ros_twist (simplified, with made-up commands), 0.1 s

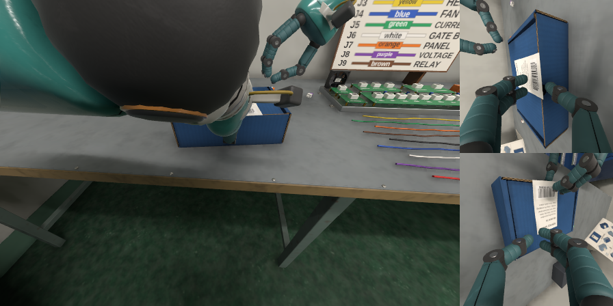R 562 -95 929, -5 61 -79, -6 79 61, 8, tips 0 -13 146, 12 12 147, -12 12 147. L 460 -11 888, 82 -15 -56, -55 9 -83, 28, tips 0 23 146, 12 -22 146, -12 -22 146. Base. Head 0 42. Camera 191 0 1023, 74 0 -67, 0 -100 0

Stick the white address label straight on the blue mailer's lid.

right_twist: {linear: {x: -0.009, y: 0.022, z: -0.069}, angular: {x: 0.00, y: 0.00, z: 0.00}}
right_gripper: {position: 0.008}
right_thumb: {thumb_x: 0.000, thumb_y: 0.000, thumb_z: 0.000}
right_index: {index_x: 0.000, index_y: 0.000, index_z: 0.000}
right_middle: {middle_x: 0.000, middle_y: 0.000, middle_z: 0.000}
left_twist: {linear: {x: -0.010, y: 0.010, z: 0.003}, angular: {x: 0.00, y: 0.00, z: 0.00}}
left_gripper: {position: 0.028}
left_thumb: {thumb_x: 0.000, thumb_y: 0.000, thumb_z: 0.000}
left_index: {index_x: 0.000, index_y: 0.000, index_z: 0.000}
left_middle: {middle_x: 0.000, middle_y: 0.000, middle_z: 0.000}
cmd_vel: {linear: {x: 0.000, y: 0.000}, angular: {z: 0.00}}
head: {pan: 0.00, tilt: 0.00}
